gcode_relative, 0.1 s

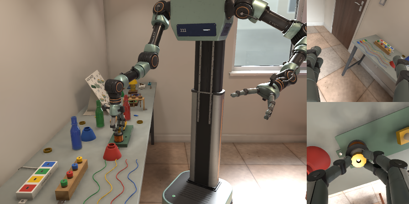R 531 -243 84, -4 -1 -100, -98 -21 4, 19, tips 0 -19 145, 12 17 146, -12 17 146. L 468 383 300, 88 -37 -29, -28 -91 32, 126, tips 0 75 145, 12 -74 147, -12 -74 147. Base. Camera 1412 555 577, -80 -52 -28, -54 84 -2

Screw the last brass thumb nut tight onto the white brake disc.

T1 G91 G1 X0.0 Y0.0 Z0.0 A0.0 B0.0 C1.0 S21.3
T1 M100 (thumb) 0.0 -1.5 0.1
T1 M100 (index) 0.0 1.4 0.2
T1 M100 (middle) 0.0 1.6 0.1
